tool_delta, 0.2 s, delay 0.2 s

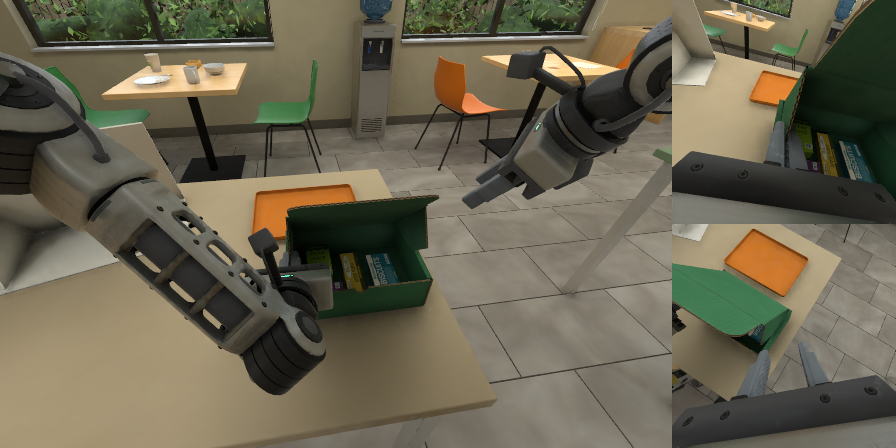R 203 221 342, -31 84 45, 62 -18 77, 40. L -74 348 325, -12 39 91, 99 0 13, 2. Base. Head 0 40. Camera 1239, 0 64 77, 100 0 0

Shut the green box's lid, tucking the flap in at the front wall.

R535503479502488467510 L498499501500499500498 B500500500
